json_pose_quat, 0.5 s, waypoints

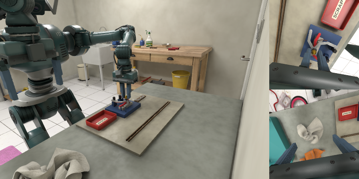R 476 -250 266, 0 0 -100, 0 100 0, 110. L 472 133 93, 0 0 -100, -99 -13 0, 20. Base. Camera 922 -444 413, -53 77 -37, 83 56 -3
{"right": {"position": [0.476, -0.250, 0.266], "rotation": [0.000, 0.000, -1.000, 0.000], "gripper": 0.110}, "left": {"position": [0.472, 0.133, 0.093], "rotation": [0.002, -0.751, 0.660, 0.001], "gripper": 0.020}, "base": [0.000, 0.000, 0.000]}

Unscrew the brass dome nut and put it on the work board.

{"left": {"position": [0.472, 0.133, 0.092], "rotation": [0.001, -0.266, 0.964, 0.003]}}
